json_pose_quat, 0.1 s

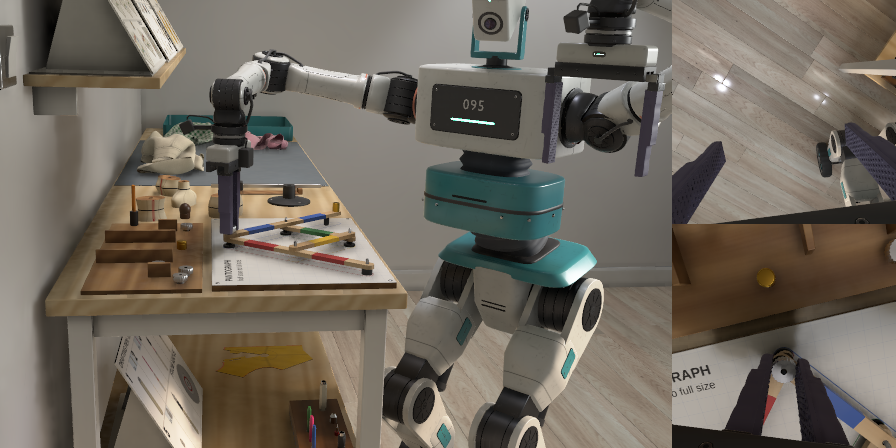R 499 -329 56, 0 0 -100, -89 -46 0, 25. L 426 370 273, 0 0 -100, 0 -100 0, 128. Base. Camera 1542 822 452, -74 -62 -24, -65 76 3
{"right": {"position": [0.499, -0.329, 0.056], "rotation": [0.001, -0.854, 0.520, 0.001], "gripper": 0.025}, "left": {"position": [0.426, 0.370, 0.273], "rotation": [0.000, 1.000, 0.001, 0.001], "gripper": 0.128}, "base": [0.000, 0.000, 0.000]}

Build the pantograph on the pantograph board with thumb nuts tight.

{"right": {"position": [0.500, -0.328, 0.055], "rotation": [0.001, -0.719, 0.695, 0.001], "gripper": 0.000}}
